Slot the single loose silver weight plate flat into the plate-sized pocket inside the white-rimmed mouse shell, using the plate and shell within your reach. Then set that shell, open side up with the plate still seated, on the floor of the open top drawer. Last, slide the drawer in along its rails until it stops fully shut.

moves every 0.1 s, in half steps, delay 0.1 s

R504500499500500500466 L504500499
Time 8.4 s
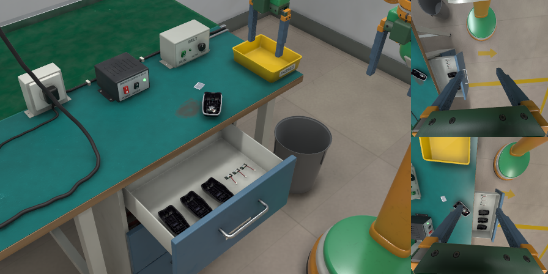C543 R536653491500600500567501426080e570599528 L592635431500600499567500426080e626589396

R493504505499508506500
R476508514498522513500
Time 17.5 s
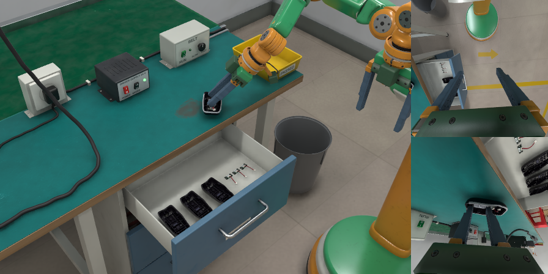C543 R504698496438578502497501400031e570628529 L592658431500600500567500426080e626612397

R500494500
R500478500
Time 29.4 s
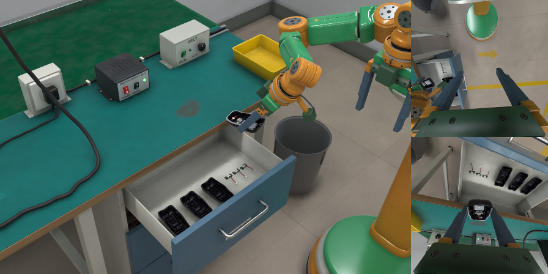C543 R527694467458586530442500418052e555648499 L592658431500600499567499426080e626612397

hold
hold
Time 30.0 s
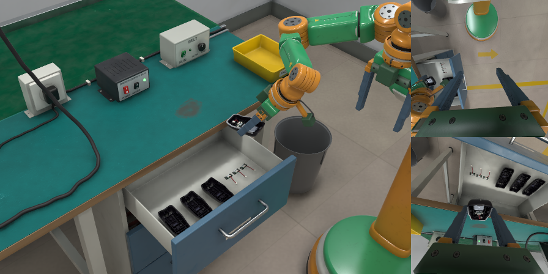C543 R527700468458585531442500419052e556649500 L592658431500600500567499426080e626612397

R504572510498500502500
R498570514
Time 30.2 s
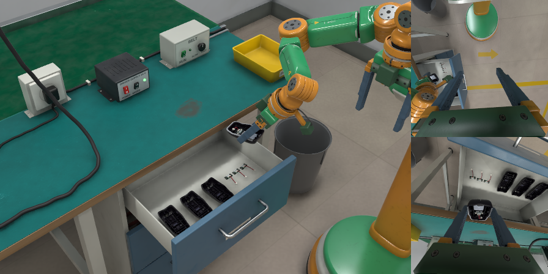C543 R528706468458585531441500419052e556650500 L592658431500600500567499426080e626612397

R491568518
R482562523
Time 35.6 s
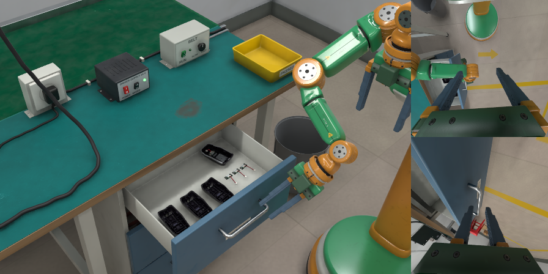C543 R537731424434574488560543433028e564664475 L592658431500600499567499426080e626612397

R472530501
R478520502
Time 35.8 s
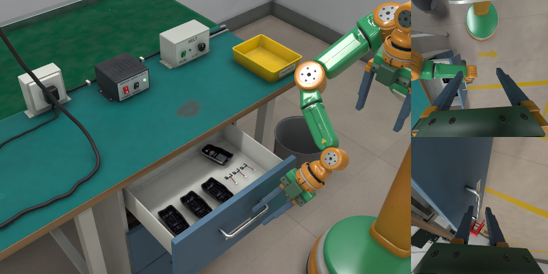C543 R534734424434574487561543433028e565664474 L592658432500600499567499426080e626612397

R482516503
R492510501
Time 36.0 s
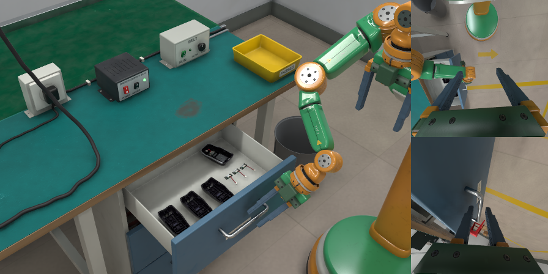C543 R531736425434574487561543433028e565664474 L592658432500600499567499426080e626612397

hold
R502498500
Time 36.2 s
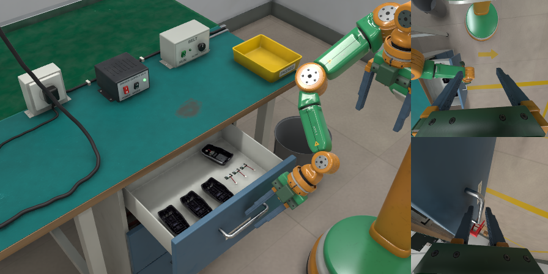C543 R530737425434574487561543433028e565664474 L592658432500600499567499426080e626612397

hold
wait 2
R502500500500500500472
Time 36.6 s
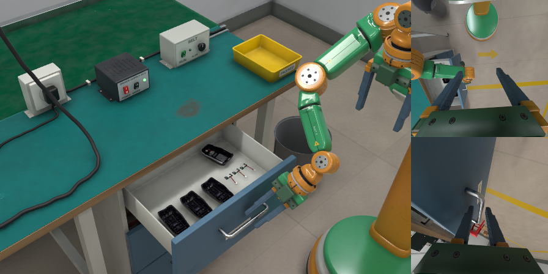C543 R530737425434574487561542433028e565664474 L592658432500600500567499426080e626612397

hold
hold
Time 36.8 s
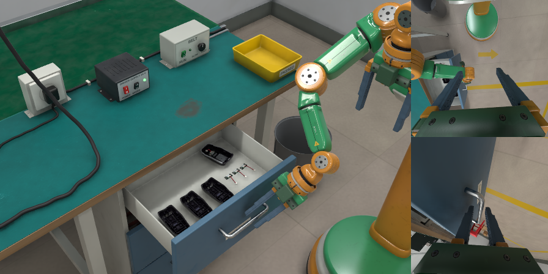C543 R531737424434574487561542433010e565664474 L592658432500600500567499426080e626612397

hold
hold
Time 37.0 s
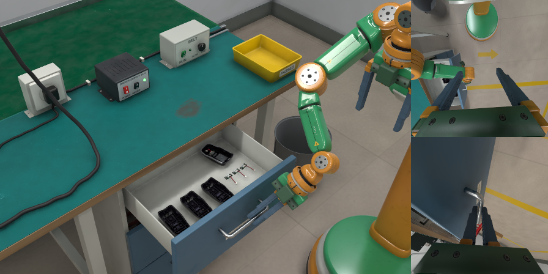C543 R531737424434574486562542434010e565664474 L592658432500600500567499426080e626612397

hold
R492498512500502502500
R476498526503502504500
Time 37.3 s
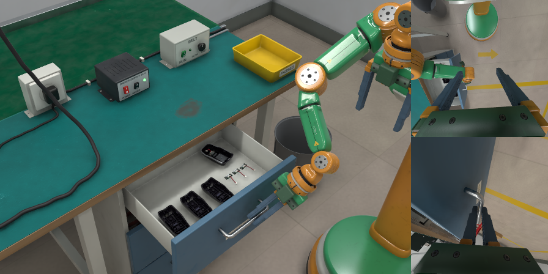C543 R531737425435574486562542434010e565664474 L592658431500600500567499426080e626612397

R457498546507502507500
R444498562510502510500
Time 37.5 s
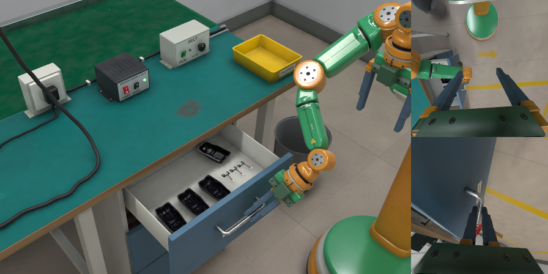C543 R528737428434574487562544434010e564664476 L592658431500600500567500426080e626612397

R437498570510504510500
R433498570510504510500
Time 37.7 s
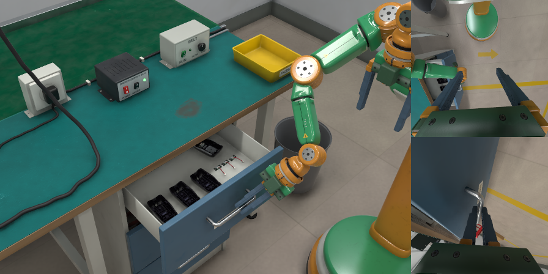C543 R521737435431572489560548436010e563663480 L592658432500600500567500426080e626612397

R433498570510504510500e490488526
R433498568510504510500e492490522
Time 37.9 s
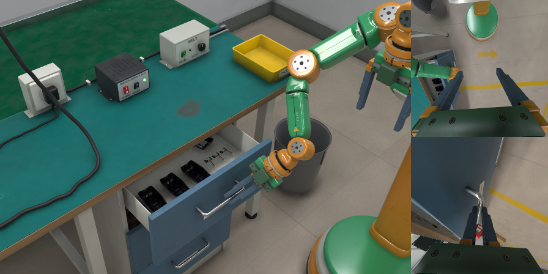C543 R513737444429570492558553438010e561661486 L592658432500600499567500426080e626612397

R436498566510504510500e493492519
R441498559510504510500
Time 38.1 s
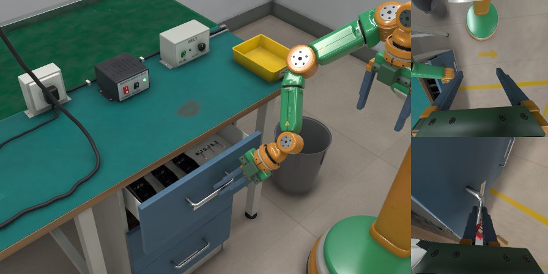C543 R506737452427568495557557440010e560660489 L592658432500600499567500426080e626612397

R453498547508504509500
R467500532503504508500
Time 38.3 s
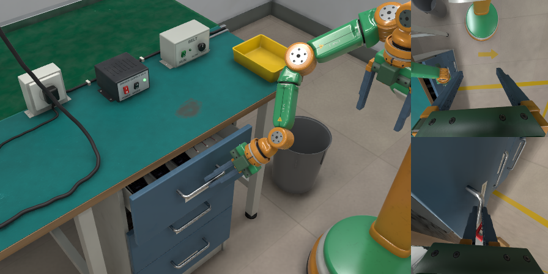C543 R502737457425566497555560442010e560660490 L592658432500600499567500426080e626612397

R477500520
R480500516
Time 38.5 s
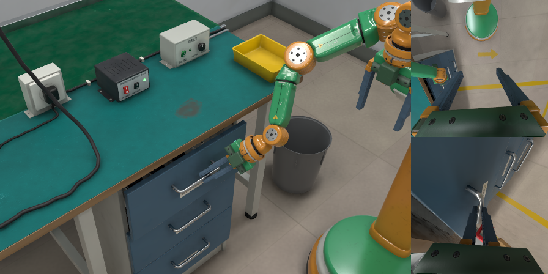C543 R499737460424565497554561442010e560660491 L592658432500600499567500426080e626612397

R480500516
R482500511
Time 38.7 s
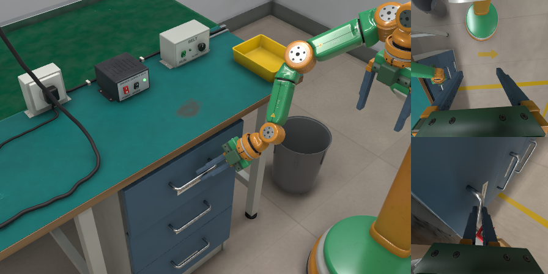C543 R497737462424565498554561443010e560660492 L592658432500600499567500426080e626612397

R487500506
R489500504
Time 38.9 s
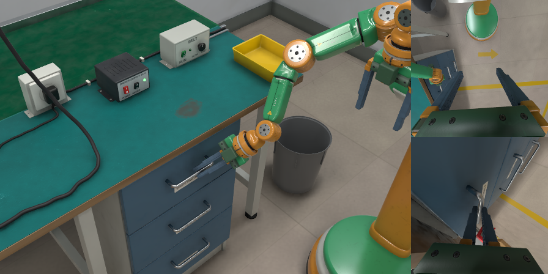C543 R495737464424565498554561442010e559660493 L592658432500600499567499426080e626612397

R487500506
hold
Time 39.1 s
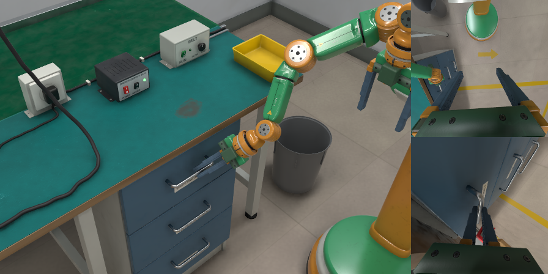C543 R495737464424565498555561442010e560660493 L593658431500600500567500426080e626612397

hold
hold
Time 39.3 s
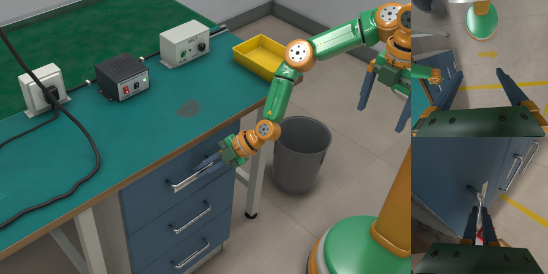C543 R495737464425566497555561442010e559660493 L593658431500600500567500426080e626612397

hold
R487500506501502504511
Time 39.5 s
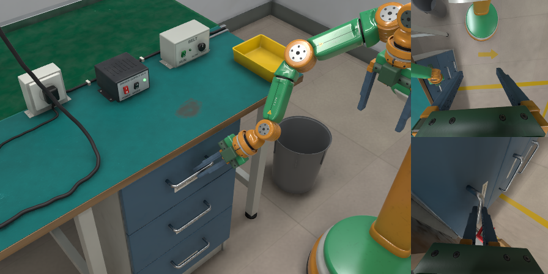C543 R495737464425566497555561442010e559660493 L593658431500600500567500426080e626612397

hold
R487500504
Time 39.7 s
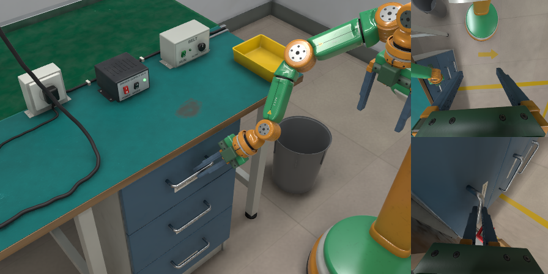C543 R494737465424565498554561443021e559660493 L592658431500600500567500426080e625612397

hold
R510492500
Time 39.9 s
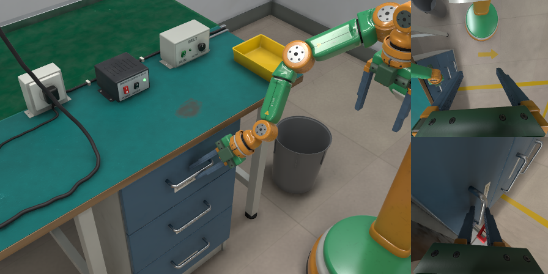C543 R493737465424565498554561442021e560660493 L591658432500600500567499426080e625612397

R524482500500500500500
R540472495 L504500499
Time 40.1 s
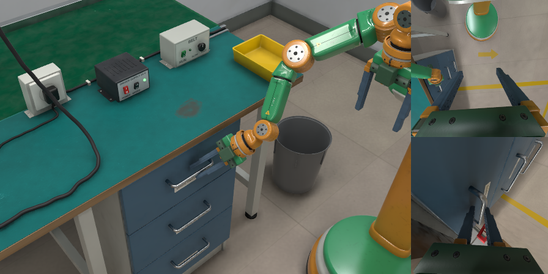C543 R495736465424565498554562442021e559659495 L591658431500600500567499426080e626612397

R548466494500498498500
R555464491
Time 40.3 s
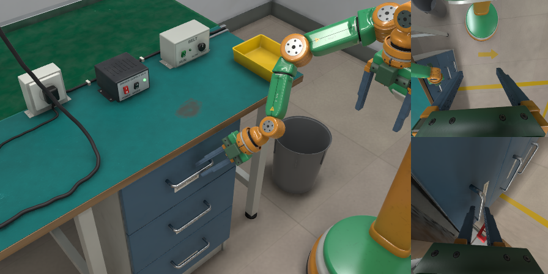C543 R500732464424565498554561442021e558656498 L592658432500600500567499426080e626612397

R564460483
R560464482
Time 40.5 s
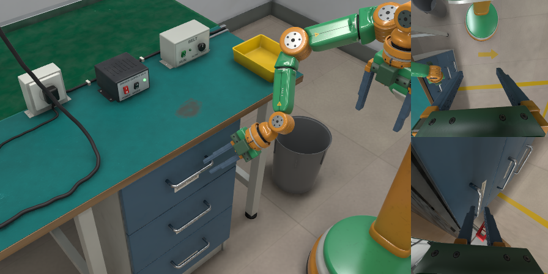C543 R507728463425566497555561442021e558654501 L592658432500600500567499426080e626612397

R545474488e496490501
R527484493
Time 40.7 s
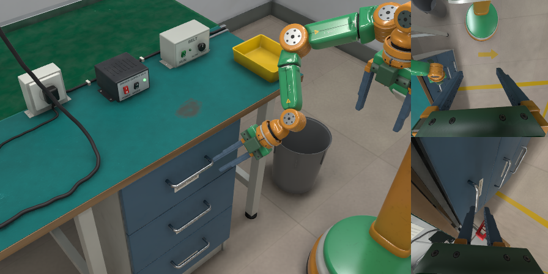C543 R511726462425566497555561442021e558654501 L592658431500600500567499426080e626612397

R513492496
hold
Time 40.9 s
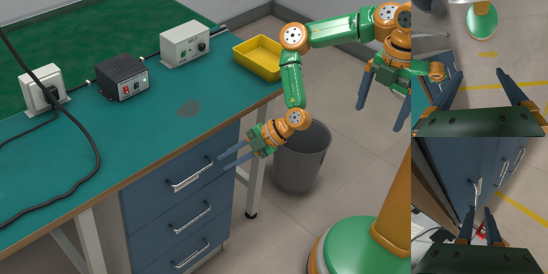C543 R513725461425566498555561443021e557653501 L592658432500600500567499426080e626612397

L504500499
hold
hold
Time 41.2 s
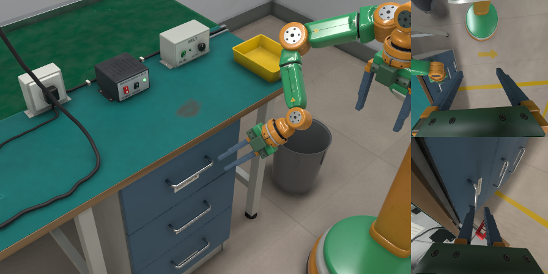C543 R513725461425566498555561442021e557653501 L592658431500600499567499426080e626612397

hold
hold
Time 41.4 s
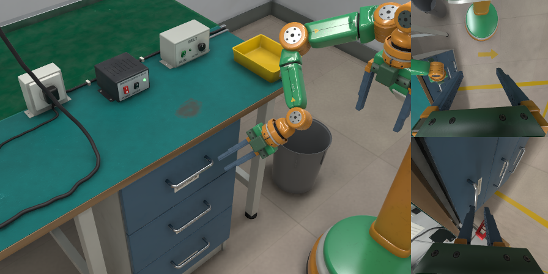C543 R513725461425566498555561442021e557653501 L592658431500600500567499426080e626612397

hold
hold
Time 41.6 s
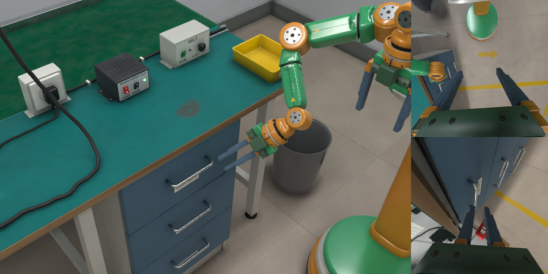C543 R513725461425566498555561442021e557653501 L592658431500600500567499426080e626612397

hold
hold
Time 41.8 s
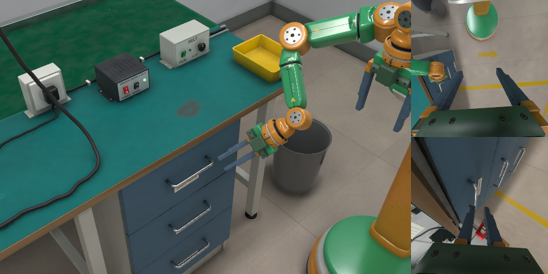C543 R513725461425566498555561442021e557653501 L592658431500600500567499426080e626612397

hold
hold
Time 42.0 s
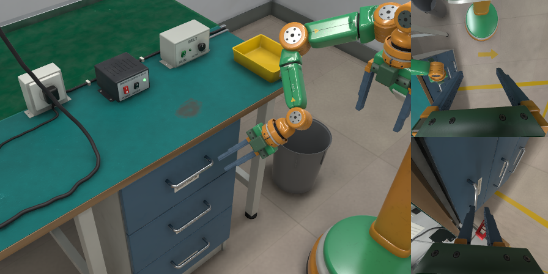C543 R513725461425566498555561442021e557653501 L592658431500600500567499426080e626612397

done
